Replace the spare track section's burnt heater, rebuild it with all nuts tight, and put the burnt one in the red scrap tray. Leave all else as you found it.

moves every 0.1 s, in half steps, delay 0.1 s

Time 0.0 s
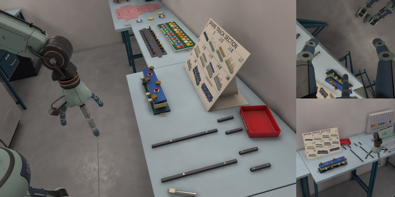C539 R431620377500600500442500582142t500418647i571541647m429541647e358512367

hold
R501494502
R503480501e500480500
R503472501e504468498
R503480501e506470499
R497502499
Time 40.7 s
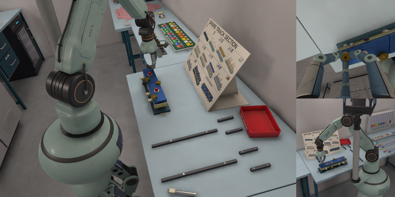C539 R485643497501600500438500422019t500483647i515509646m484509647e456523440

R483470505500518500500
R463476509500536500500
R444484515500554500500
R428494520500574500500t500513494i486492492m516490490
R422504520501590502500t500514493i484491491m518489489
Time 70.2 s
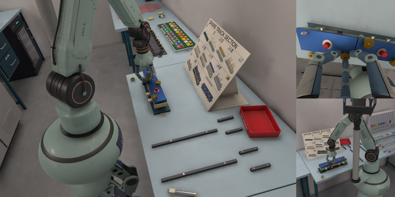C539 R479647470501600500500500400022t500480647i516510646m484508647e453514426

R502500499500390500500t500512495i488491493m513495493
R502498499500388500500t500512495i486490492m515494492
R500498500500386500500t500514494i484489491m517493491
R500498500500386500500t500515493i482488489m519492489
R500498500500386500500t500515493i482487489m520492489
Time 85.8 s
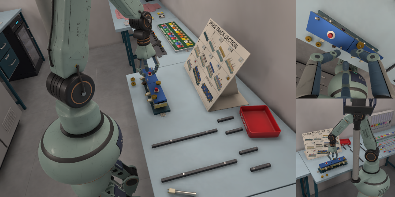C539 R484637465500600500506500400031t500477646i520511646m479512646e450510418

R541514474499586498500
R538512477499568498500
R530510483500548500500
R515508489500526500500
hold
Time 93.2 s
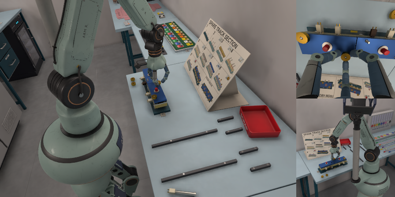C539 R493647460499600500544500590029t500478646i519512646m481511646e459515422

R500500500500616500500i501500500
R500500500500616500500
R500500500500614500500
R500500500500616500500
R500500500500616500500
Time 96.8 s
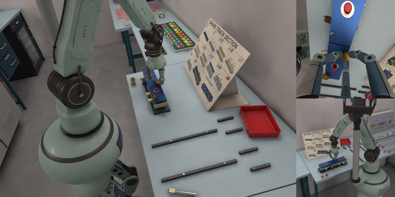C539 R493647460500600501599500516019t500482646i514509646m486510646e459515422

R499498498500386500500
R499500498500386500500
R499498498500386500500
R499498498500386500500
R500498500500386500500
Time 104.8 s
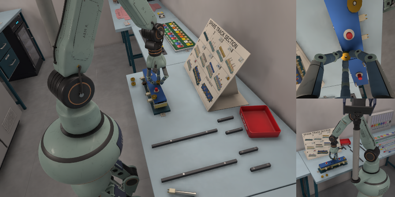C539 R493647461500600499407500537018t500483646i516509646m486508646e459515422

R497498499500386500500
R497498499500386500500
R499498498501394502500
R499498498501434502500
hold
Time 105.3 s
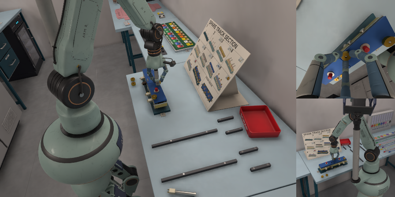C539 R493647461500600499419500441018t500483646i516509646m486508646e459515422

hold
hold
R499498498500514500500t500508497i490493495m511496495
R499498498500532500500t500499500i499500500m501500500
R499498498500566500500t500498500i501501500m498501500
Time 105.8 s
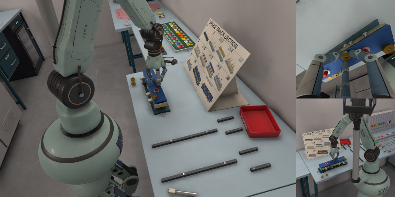C539 R493647461500600500417500444019t500483646i517509646m486509646e458515422

R501498497500600500500t500496500i503503500m496502500
R502500499500614500500
R500500500498616501500
R500500500498618501500i500500499m498501500
R501500502500618500500t500499500i499500500m498501500
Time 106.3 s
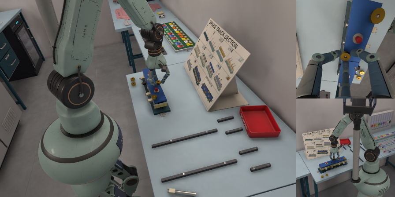C539 R493647460499600499407500536028t500478647i520512647m482511647e459515422

R500500500500616500500i500500501
R500500500500616500500t500499500i500500501
R500500500500616500500
R500500500500616500500
R500500500500614500500
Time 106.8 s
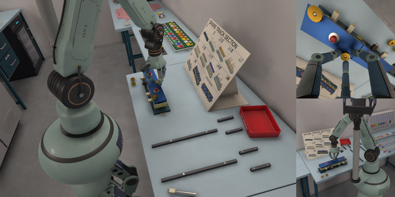C539 R493647460499600500490499600030t500477647i520512647m480512647e459515422

R500500500500616500500
R500500500498616501500
R500500500500616500500
R500500500500616500500
R498500501500616500500
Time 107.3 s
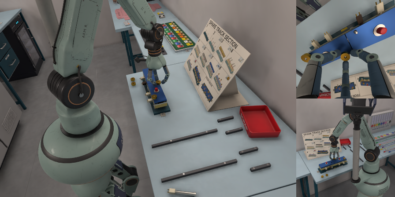C539 R493647460500600501584500553030t500477647i520511647m480512647e458515422

R500500500500616500500
R500500500500618500500
R500500500500618500500
R500500500500616500500
R500500500500616500500
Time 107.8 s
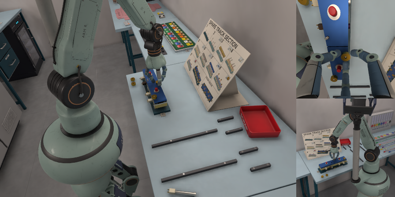C539 R493647460500600500586500448030t500477647i520511647m480512647e458515422

R500500500500616500500
R500500500500616500500
R500500500500616500500
R500500500500616500500
R500500500499608498500
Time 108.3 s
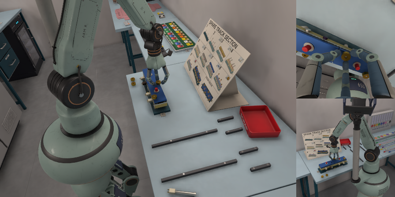C539 R493647460500600500492500400030t500477647i520511647m480512647e458515422

R500500500499568498500
R500500500500524500500
hold
hold
Rt500505500i495497500m504497500
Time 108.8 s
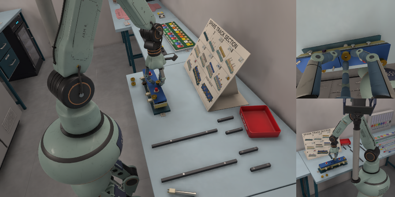C539 R493647460501600500453500412030t500477647i520511647m480512647e458515422

R500500500500496500500
R500500500500494500500t500505500i495497500m504497500
R500500500500488500500t500501500i499499499m505498500
R500500500500472500500t500503498i495497497m504498498
R500500500500452500500t500510496i487492493m511494494
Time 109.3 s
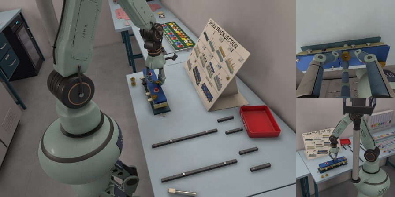C539 R493647460501600500464500407022t500481647i517510647m484509647e458515422

R500500500500422500500t500513494i483490491m515493491
R500500500500398500500t500511495i484489491m515494492
R500498500500390500500t500511495i484488491m516494492
R500498500500386500500t500513494i482487489m518493490
R500498500500386500500t500514493i481486488m520492489
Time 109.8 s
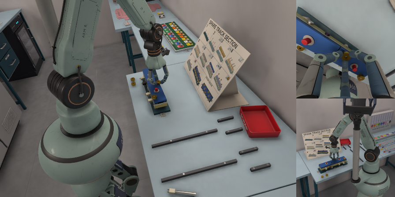C539 R493647460501600500552500415019t500483646i515510647m484507646e458515422

R500498500500386500500t500515492i480485487m521492488
R501498502500384500500
R501498502500386500500m521493488
R501498502500388500500
R501498502501388502500
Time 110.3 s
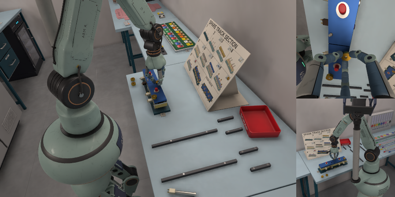C539 R493647460501600501600499506018t500484646i515510647m484507646e458515422

R501498502501388502500
R501498502500386500500t500514493i481484487m522494488
R500498504500384500500
R500498504500386500500
R499498503500386500500
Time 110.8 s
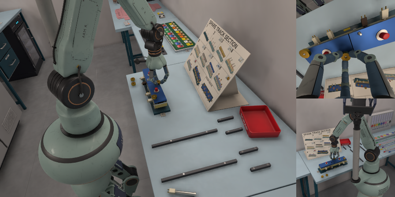C539 R493647460499600500542500591018t500483646i515509647m485507646e459515422

R499498503500386500500
R497498503500386500500
R497498503500386500500
R496498502500386500500
R496498502500386500500
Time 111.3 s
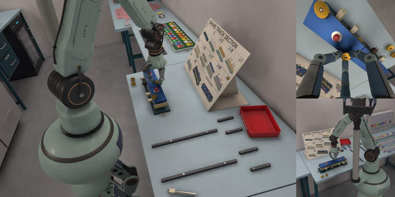C539 R493647460500600500439500579018t500483646i516509647m485507646e459515422

R498498501500388500500
R498498501501386502500m522495488
R498498501500386500500
R497498499500386500500
R497498499500386500500
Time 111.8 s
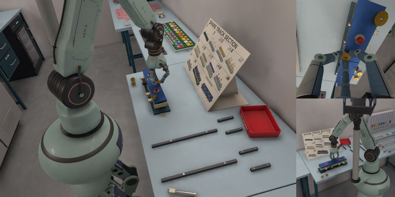C539 R493647461500600499401500484018t500483646i516508647m486508646e458515422

R499498498500394500500
R499498498500434500500
R499498498500478500500
Rt500515492i479487487m520494489
hold
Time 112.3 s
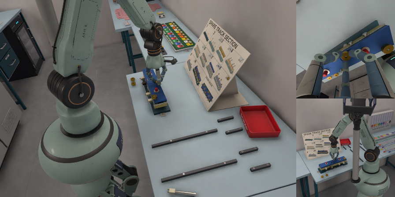C539 R493647461501600499422500438018t500483646i516508647m486508646e458515422

Rt500512494i484490491m515495492
R500498500501514502500t500504499i494496498m506498498
R500498500501534502500t500499500i501500500m499501500
R501498497500566500500t500497500i502501500m497501500
R499500498499596498500t500496499i503502499m496502499
R500500500500610500500
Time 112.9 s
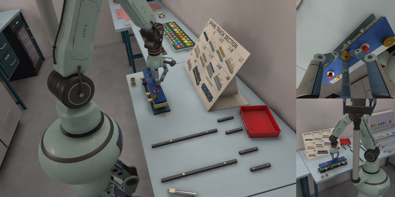C539 R493646460500600499404500471024t500480646i519509647m484510646e458515422

R500500500500612500500
R502500499500610500500t500499501m499501501
R500500500500612500500i500501500m499501501
R500500500500612500500
R500500500500614500500m499500500
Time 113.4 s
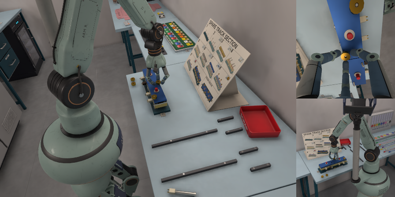C539 R493646460500600500428500569029t500477647i521511647m481511646e458515422

R501500502500612500500
R500500500500612500500
R500500500500612500500
R500500500500614500500
R500500500500614500500
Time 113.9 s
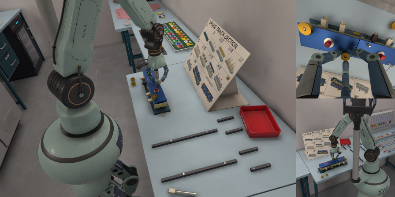C539 R493646460500600500526500596030t500477647i520511647m480511646e458515422

R500500500500610500500
R500500500500612500500
R500500500500614500500
R500500500500612500500
R502500499500612500500
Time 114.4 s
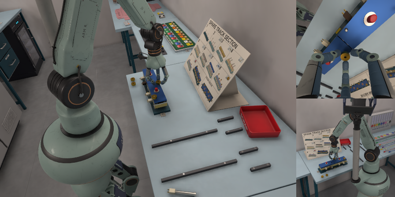C539 R493646460500600500597500524030t500477647i520511647m480511646e458515422

R502500499500612500500
R500500500500604500500
R500500500500564500500
R500500500500522500500
hold
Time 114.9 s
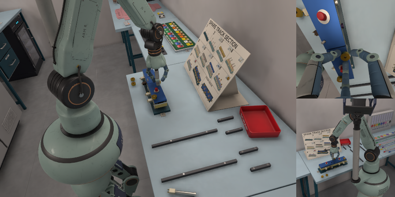C539 R493646460500600500584500445030t500477647i520511647m480511646e458515422

hold
Rt500505500i495498500m503498501
R500500500502498499500
R500500500500494500500t500505500m504498500
R500500500500488500500t500501500i495497500m505497500
R500500500500472500500t500502499i499500499m502499499
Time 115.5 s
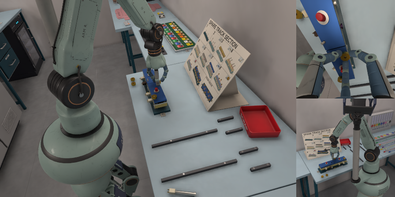C539 R493646460500600500585500448023t500481647i516510647m483510647e458515422

R500500500500452500500t500508497i492495496m509495496
R500500500500424500500t500514493i485491491m516492490
R500500500500404500500t500518491i480488488m521489487
R502500499500394500500i481488488
R502498499500392500500i482489489
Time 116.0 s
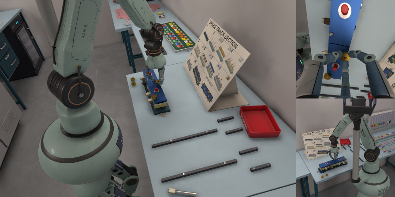C539 R493646460500600501599500510019t500483646i514508646m484509646e458515422

R502498499500390500500
R502498499500392500500
R502498499500392500500
R502500499500392500500
R503500501500392500500
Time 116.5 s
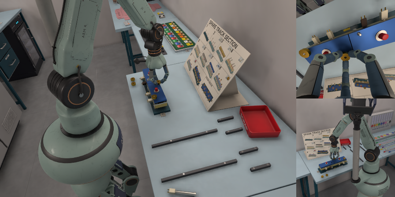C539 R493646460499600500543500590019t500483646i515508646m485509646e458515422

R503498501500390500500
R503498501500392500500
R503500501502392499500
R503500501502392499500
R503498503500392500500i481491489m519488489
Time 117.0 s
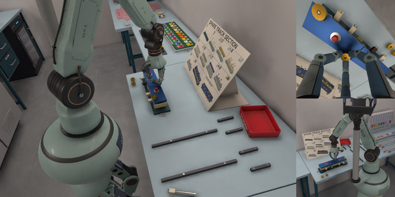C539 R493646460499600500444500583019t500483646i515508646m485509646e459515422

R503498503500392500500
R503500503500392500500
R501500502502390499500
R501500502502392499500
R501500502500392500500
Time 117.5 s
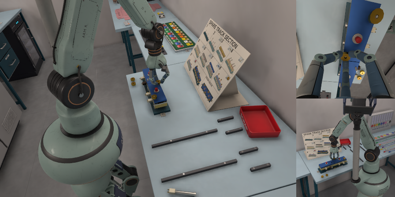C539 R493646460500600499400500494019t500483646i515508646m484509646e458515422

R501498502500400500500
R501496502500438500500
R499494503500478500500m520487487
hold
hold
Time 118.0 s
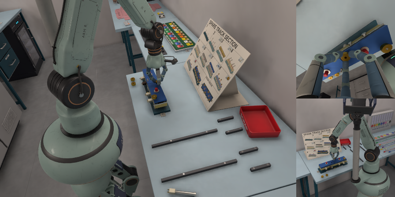C539 R493646460500600499421499439019t500483646i515508646m484509646e458515422

hold
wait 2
R500484500
R498470501
R493468503500506500500
R483472505500514500500
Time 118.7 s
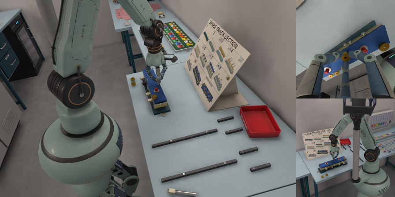C539 R493642461500600499420500440019t500483646i514508646m484509646e455513419

R463478511500524500500
R442482518500536500500
R424492526500554500500
R411504531500570500500
R411524536501580502500
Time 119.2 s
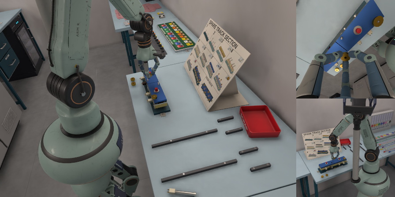C539 R478637465501600499404500472019t500483646i514508646m484509646e447510418

R420540536501582502500
R427548527501580502500
R434544517501572502500
R448536511501554502500
R468528512500538500500
